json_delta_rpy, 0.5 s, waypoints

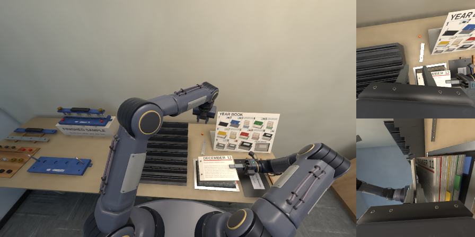R 370 -295 893, 0 99 -16, -1 -16 -99, 5. L 541 -111 1103, 20 -5 -98, -23 -97 0, 36. Base. Camera 55 2 1594, 71 4 -70, 5 -100 0

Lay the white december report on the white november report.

{"right": {"position": {"x": -0.1, "y": 0.0, "z": -2.9}, "rotation": {"roll": 0.3, "pitch": -0.1, "yaw": 0.5}, "grip": 0.33}, "left": {"position": {"x": 0.0, "y": 0.1, "z": 0.0}}, "base": {"forward": 0.3, "left": 0.0, "turn_left": 0.0}}
